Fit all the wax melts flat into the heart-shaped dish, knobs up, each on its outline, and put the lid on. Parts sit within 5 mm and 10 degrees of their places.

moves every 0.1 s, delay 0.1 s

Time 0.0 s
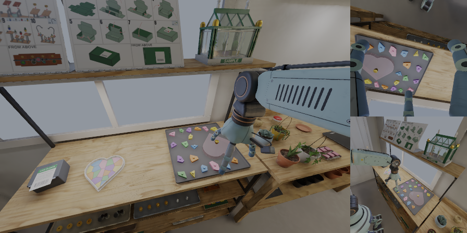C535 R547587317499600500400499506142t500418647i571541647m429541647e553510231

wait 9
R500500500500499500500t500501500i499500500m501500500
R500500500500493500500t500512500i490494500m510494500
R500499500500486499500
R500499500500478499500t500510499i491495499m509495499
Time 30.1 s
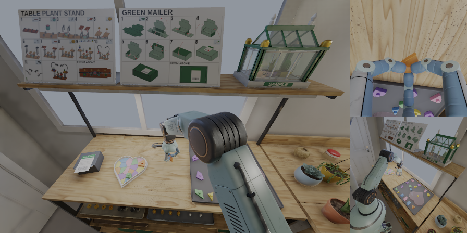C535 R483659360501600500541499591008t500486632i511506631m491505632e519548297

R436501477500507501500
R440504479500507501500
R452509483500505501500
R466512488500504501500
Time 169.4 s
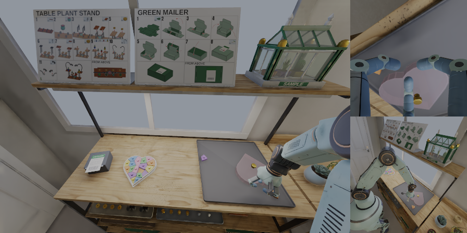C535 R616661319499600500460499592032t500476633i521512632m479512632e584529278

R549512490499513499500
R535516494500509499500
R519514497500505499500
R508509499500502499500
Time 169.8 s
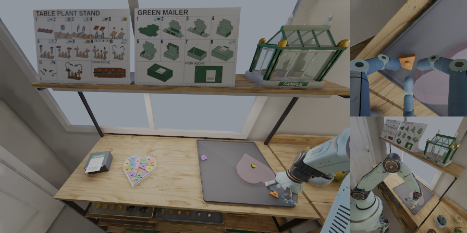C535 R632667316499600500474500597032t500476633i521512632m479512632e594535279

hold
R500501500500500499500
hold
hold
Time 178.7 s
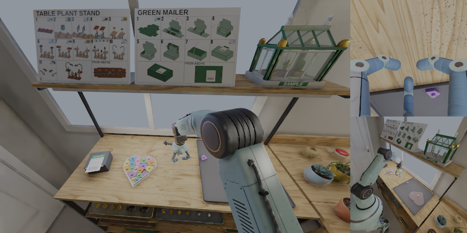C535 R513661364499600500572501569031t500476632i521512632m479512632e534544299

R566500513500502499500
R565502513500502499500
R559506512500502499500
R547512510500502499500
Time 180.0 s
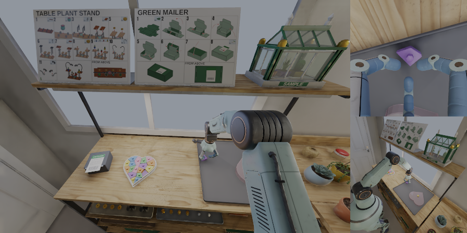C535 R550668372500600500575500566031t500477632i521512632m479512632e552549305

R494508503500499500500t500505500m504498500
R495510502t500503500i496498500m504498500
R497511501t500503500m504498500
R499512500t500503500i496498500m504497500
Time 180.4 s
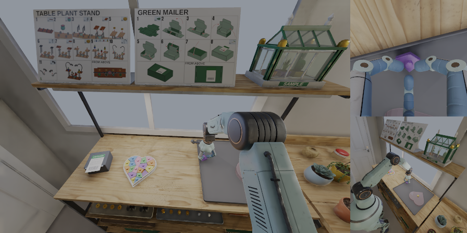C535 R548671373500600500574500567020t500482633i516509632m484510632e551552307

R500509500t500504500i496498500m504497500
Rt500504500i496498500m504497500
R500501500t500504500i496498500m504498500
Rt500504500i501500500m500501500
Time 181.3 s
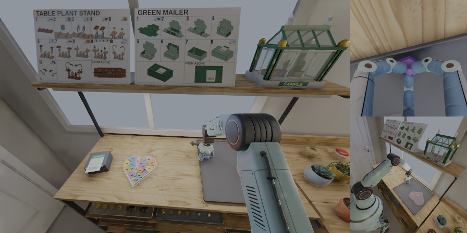C535 R548675373500600500574500567009t500488632i512506632m489506632e551553308

R500495500i492496495
R499489500
R494477498500499500500
R487467496500498500500
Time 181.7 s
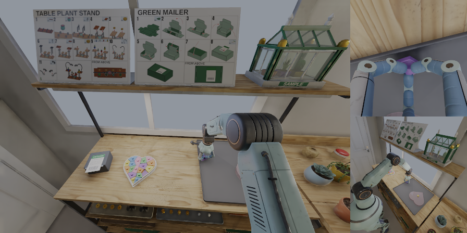C535 R547671372500600500574500567009t500488632i512506632m489506632e550550306

R472468492500497500500
R456476487500496500500
R441487484500494500500
R433496481499493500500
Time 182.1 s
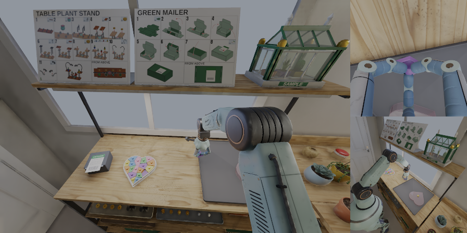C535 R532659368500600500570499571009t500488632i512506632m489506632e542542299

R430500480499492500500
R430500480500492501500
R431500480500493501500
R430500480500493501500
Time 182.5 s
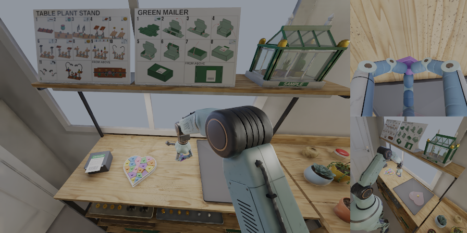C535 R502658359500600500562500579009t500488632i512506632m489506632e527542295

R430500480500493500500
R430501481500493500500
R432505481500493501500t500504497i491497494
R439508483500493501500
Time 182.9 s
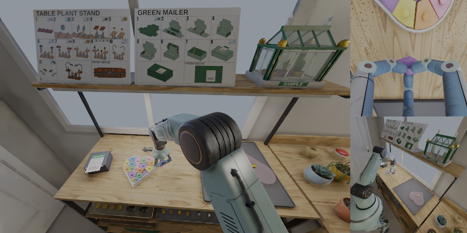C535 R471659350501600500553499585009t500488631i512506632m489506632e512547292

R451515487499494501500
R465520490499496501500
R482516495
R492509498
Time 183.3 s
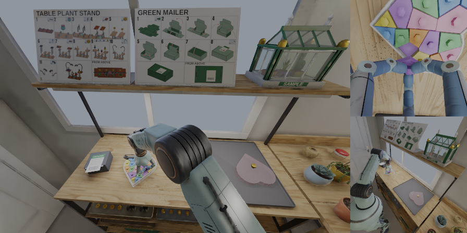C535 R452666344501600499546500589009t500488631i511507631m489506632e502555292

R498504500
hold
hold
R501500500
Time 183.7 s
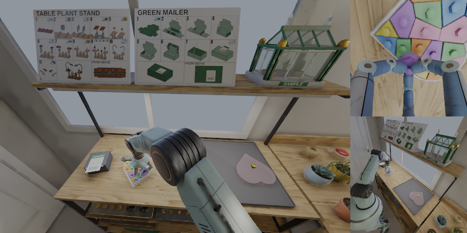C535 R451667344500600499546500589009t500488631i511507631m489506632e501556292

R501501500
R500502501501499500500
R500504501
R500506501500499500500
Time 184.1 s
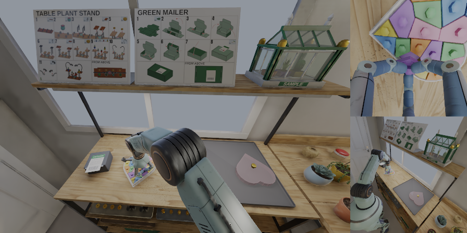C535 R451668344500600500545500589009t500488631i511507631m489506632e501557292

R501506501
R501506500
R500506500
R500505500
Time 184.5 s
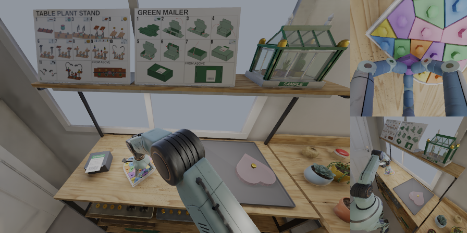C535 R451671344500600500545500589009t500488631i511507631m489506632e501558293

R500505500
R500505500
R500506500
R500506500
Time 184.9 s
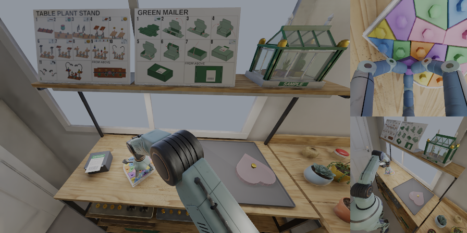C535 R451673344500600500545500589009t500488631i511507631m489506632e500559293

R500505500
R500503500
hold
hold
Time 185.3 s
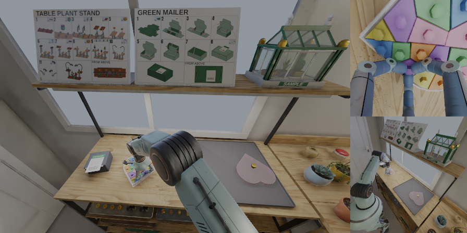C535 R451674344500600500545500589010t500487632i512507632m488506632e500560294

R500500500t500502499i496498498m504498497
Rt500500501i499500500m501500500
Rt500498500i502501500m498501500
R500499500t500496500i504502500m497502500
R500496500t500489500i509505500m491505500
R501489500t500482501i516509501m484509500
R506478500i512507501m487508501
R513469501t500492501
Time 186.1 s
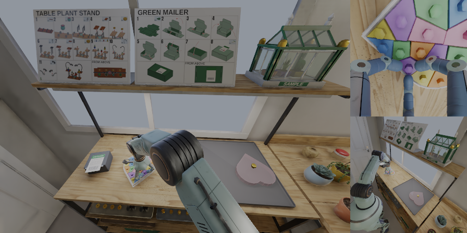C535 R452671344500600500545500589037t500473633i523513632m477513632e502557292

R528471501
R543480501
R556489503t500500499
R564497503
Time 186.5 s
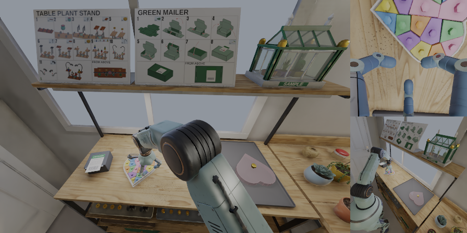C535 R466660345500600500545500589047t500468633i527516633m472516633e513545291

R568500503
R568500503
R568500503499499499500
R569500502
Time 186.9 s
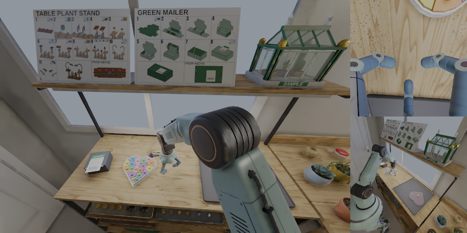C535 R496660347499600500545500589047t500468632i527516633m472516633e528537291

R569500503
R568500503
R567500503
R568500503
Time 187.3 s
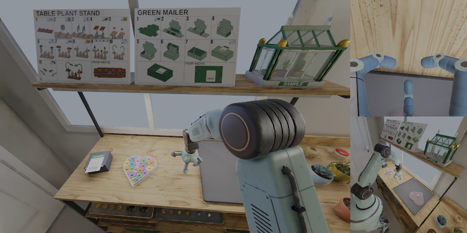C535 R526660348500600500544500590047t500468632i527516633m472516633e543533291

R568500503
R570500503
R569500503
R567500503
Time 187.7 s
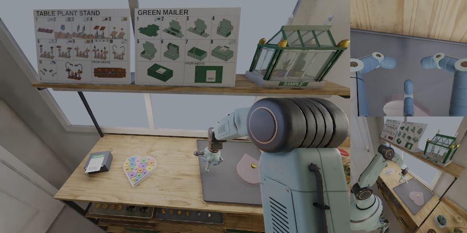C535 R556660350500600500544500590047t500468632i527516633m472516633e557533291

R568500504
R569500503
R568500503
R569500503
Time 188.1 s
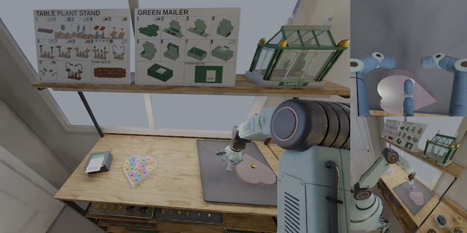C535 R586660352500600500544500590047t500468632i527516633m472516633e571536292

R565500504
R561500503500500500500
R548500502
R534500502
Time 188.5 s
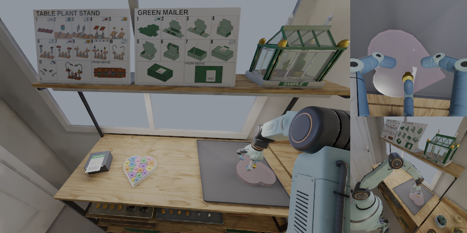C535 R614660353499600500544501590047t500468632i527516633m472516633e584543293

R519500502
R507500500
R501500500
R500500500
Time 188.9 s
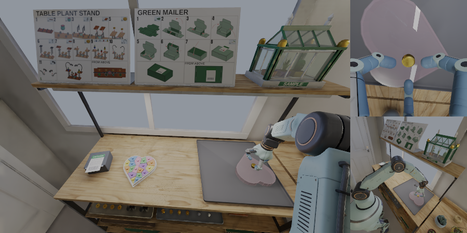C535 R621660353500600500544500590047t500468632i527516633m472516633e587544293

hold
hold
R500505500t500504500i495498500m504498500
R499510500
R499516500i495497500m505497500
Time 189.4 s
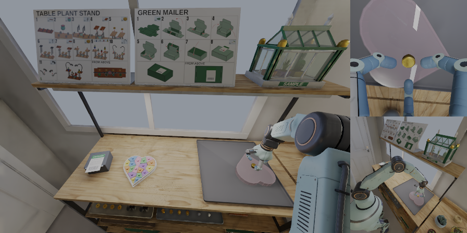C535 R621662353500600500544500590041t500471632i524514633m475515633e587545294

R500519500t500506501i496497500m505497500
R500519500t500506500i496497500m505497500
R500515500i495497500m505497500
R500510500t500503500i495497500m505497500
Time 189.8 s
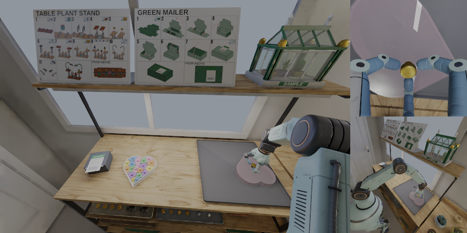C535 R621670353500600500544500590029t500477633i519511633m480511633e588549297

Rt500503500i495497500m505497500
R500501500t500503500i495498500m504497500
Rt500504500i499500500m501500500
Rt500500499i499500499m501499499
Rt500502498i495498497m505498497
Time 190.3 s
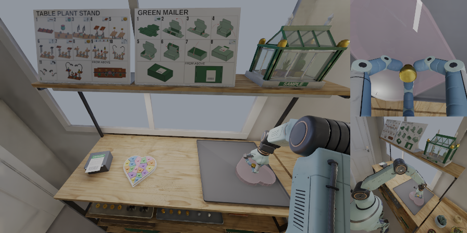C535 R621670353500600500544500590022t500480633i516509633m483510633e588550297

Rt500504497i492495495m508495495
Rt500506496i490494494m510494494
Rt500505497i491495495m509495495
hold
R500500500
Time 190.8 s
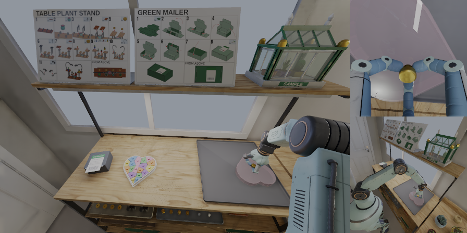C535 R621671353500600500544500590019t500481632i514508631m485508632e588550297

hold
R500499500
R500495500
R499489500
R494479500500497500500
R486471499500493500500
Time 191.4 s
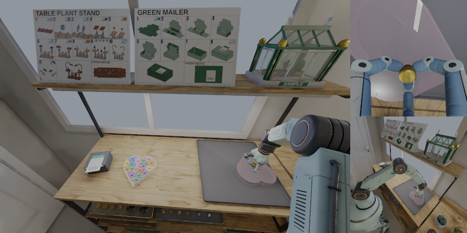C535 R620666353500600500542500591019t500481632i514508632m485508632e587547295

R470475500500485500500
R454484500499477500500
R441493500499471500500
R432498500500467500500i494496496m506496496
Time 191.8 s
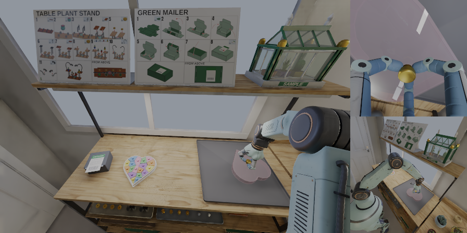C535 R601659353500600500512500599017t500481632i513508631m486508631e576538292

R427500500500464500500
R425499500500463501500
R426499500499464501500
R427500499499464501500
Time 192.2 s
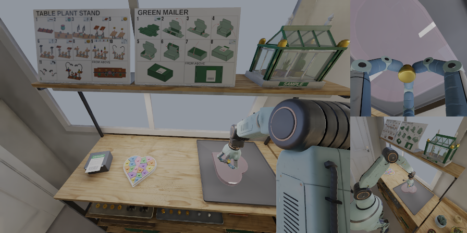C535 R569658353501600500458500591017t500481632i513508631m486508631e561534292

R427500500500463501500i495495496
R426500500500463501500
R426499500500464501500
R427499500500464501500
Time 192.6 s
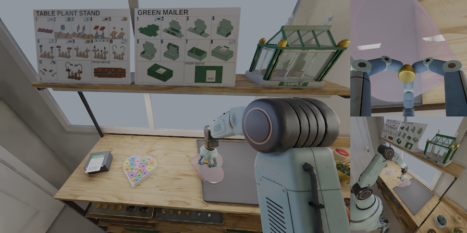C535 R537658352500600500416500555017t500481632i513508631m486508631e546534291

R427500501499464500500
R427500500499464500500
R427500500500464501500
R428499500500464501500
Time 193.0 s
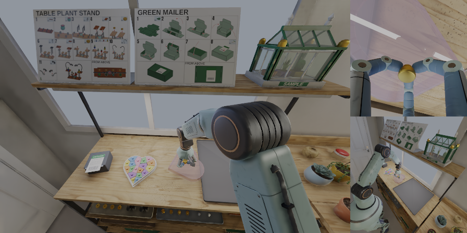C535 R505658352501600500400501502017t500480632i513508631m486508631e531538292

R427499501500464501500
R427500501500464501500i496494496m505495496
R426500500500463501500
R427500500500464501500
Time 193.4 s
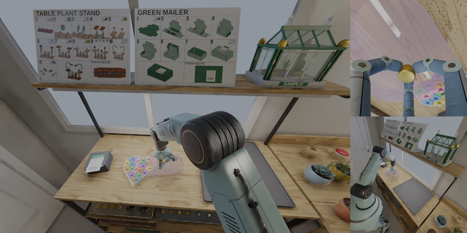C535 R472658351501600500414500449017t500480632i513507631m486508631e514547293

R431500501500466501500
R435502501500468501500
R449506500500475501500
R464510500500482501500
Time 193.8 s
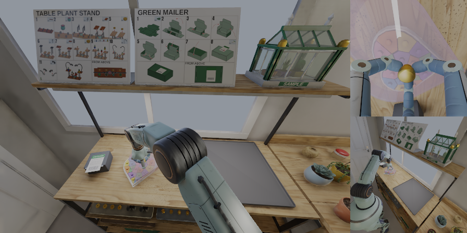C535 R445660351500600499446500416017t500480632i513507631m486508631e499561293

R481509501501490501500
R493506501
hold
R500500500500500500500
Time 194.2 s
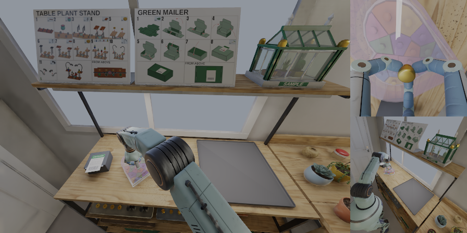C535 R439663351500600500454500411017t500480632i513507631m486508631e496566294

hold
hold
hold
R500501500500501500500t500506496i496495497m504495497
R500504500500502500500
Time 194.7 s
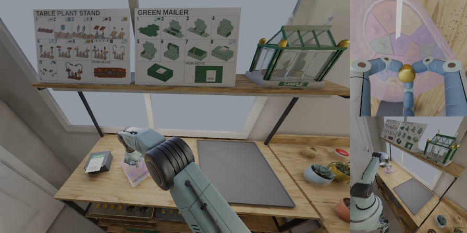C535 R439663351500600500454500411017t500480632i513507631m486508631e496566294

R500505499500503500500
R500505499500503500500
R500505499
R500505500
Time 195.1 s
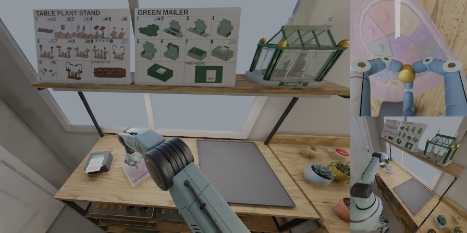C535 R439665351500600500451500413017t500480632i513507631m486508631e496568294

R500505500
R500504500
R500504500i497494497m504494497
R500505500
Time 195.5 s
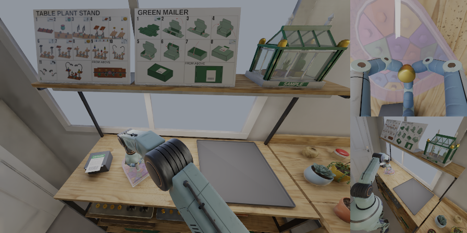C535 R439668351500600500451500413017t500480632i513507631m486508631e495569295

R500505500
R500504500
R500504500
R500504500
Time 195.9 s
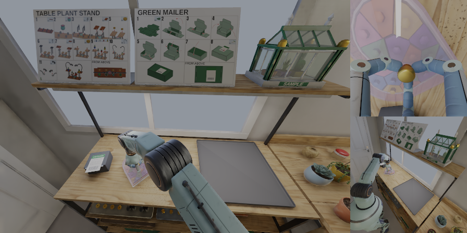C535 R439670351500600500451500413018t500480632i513507631m486507631e495570295

R500503500
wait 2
Rt500504498i499497499m502497499
Rt500501500i499500500m501500500
R500501501500500500500t500498500i502501500m498501500
Rt500495500i504502500m496502500
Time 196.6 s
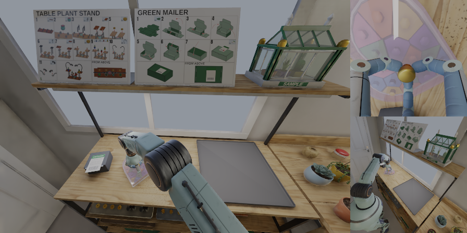C535 R439671351500600500451500413019t500479632i514507632m486508631e495570295

Rt500489500i512507500m489506500
Rt500483507i522513508m478513508
Rt500478510i523514509m477514509
R501502499i521513509m479513509
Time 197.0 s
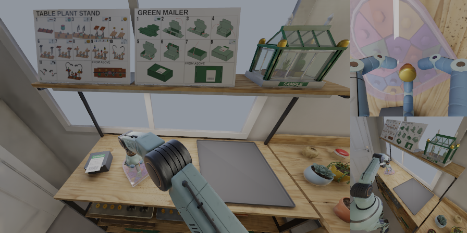C535 R439669351499600500451500413051t500465636i529516636m471516636e495570295

R501503499t500488505i517510506m483510506
R500500499t500495501
R500488500i509505503m492505503
R501472499t500505498i504502502m497502502
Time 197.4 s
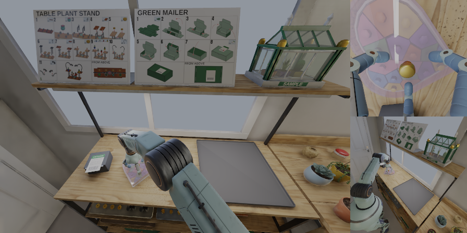C535 R439666350500600500451500413081t500455640i544525642m456525642e496568294

R504456496t500507498i493496499m507496499
R508448491t500505500i489494498m511494498
R512453486i490494498m510494498
R515462483t500501501
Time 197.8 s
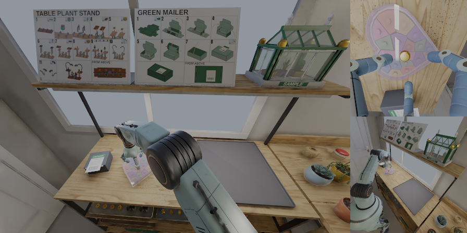C535 R443646347500600500451500413064t500461639i536521640m465521640e501553289

R514477484
R511490487
R507497492
hold
